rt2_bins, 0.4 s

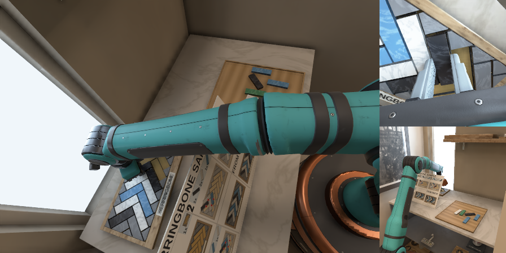R 920 85 36, 0 0 -100, 65 -76 0, 24. Base. Camera 623 198 649, 22 -43 -88, -97 -21 -14

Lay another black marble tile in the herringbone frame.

0 128 128 128 128 128 128 164 128 128 128
